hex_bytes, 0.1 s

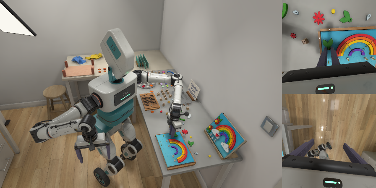R -222 832 559, 0 100 0, -98 0 -18, 128. L 247 1022 892, 0 100 0, 32 0 -95, 15. Base. Camera 1064, 1 59 81, 100 -2 0

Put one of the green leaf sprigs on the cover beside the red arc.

8008008008008008000008007FF8007E8800801CE2800800800
